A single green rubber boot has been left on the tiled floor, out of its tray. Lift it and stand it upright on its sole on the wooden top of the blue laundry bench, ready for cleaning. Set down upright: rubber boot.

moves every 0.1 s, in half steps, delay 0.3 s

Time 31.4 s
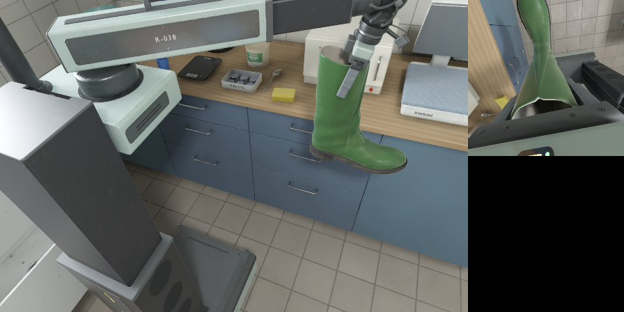C545 R565633453477597508466500406085e556568444

R514500597e517506581
R514500601502502496500e515508585
R514500601502504498500e517506583
R514500599500504498500e517506587
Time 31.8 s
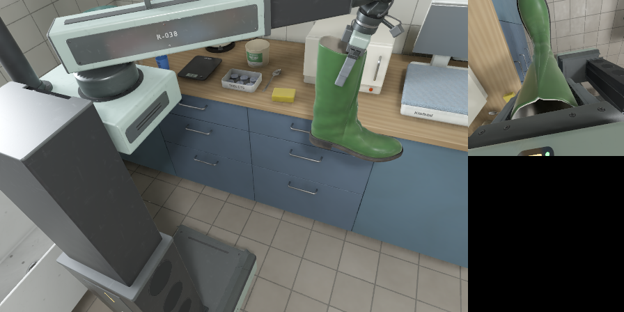C545 R568633469477597508464499407085e559568457

R514500599500504496500e515506587
R514498601e515506587
R514498599502502498500e519506587
R516498599500504498500e519506587
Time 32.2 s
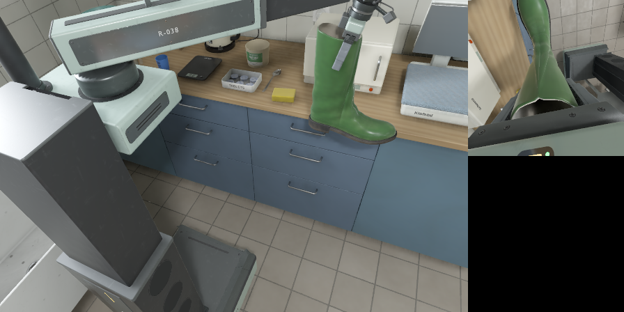C545 R571633491477597509462500408085e563568476

R516500597e517506587
R513500585500502496500e512506575
R508498572e512506563
R507498556500502498500e509506552
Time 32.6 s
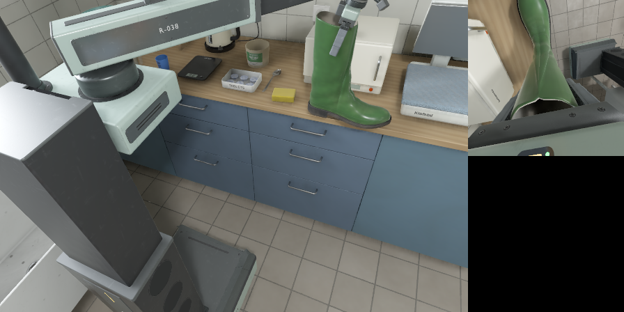C545 R574633513477597510459500409085e567568495

R507498544e508506542
R504500530e504506530
R501500518500502496500e501506518
Re500506508
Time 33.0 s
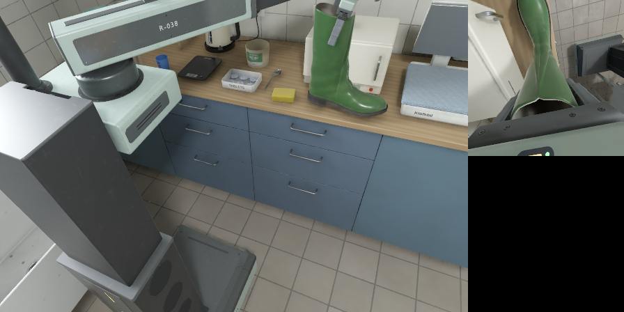C545 R576633530478597510458500409085e569568510

R500498500498500498500
Re504506504
Re502506502
Re500508500
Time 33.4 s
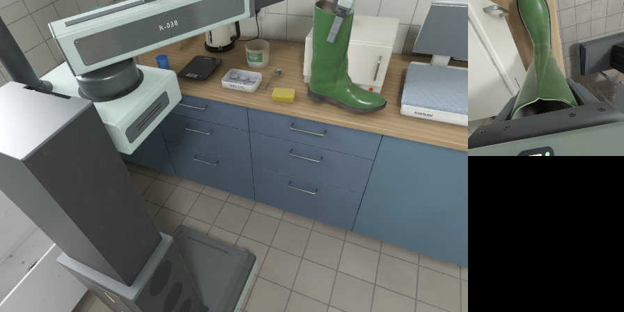C545 R577633535478597511457501410085e570568514

Re500508500
Re500508502
Re500508502
R500506498e504514498
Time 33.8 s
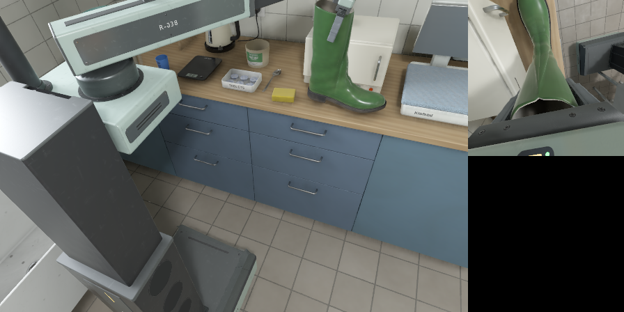C545 R577633535478597511457500410085e570568514

R500520498e502526500
R500532498e500536502
R500534498e500538502
R500524498e504534500
R500510498e498518502
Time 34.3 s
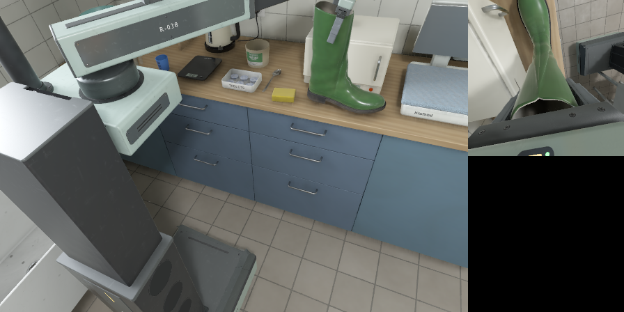C545 R577635535478597511457500410085e570570514

Re498508502
hold
hold
hold
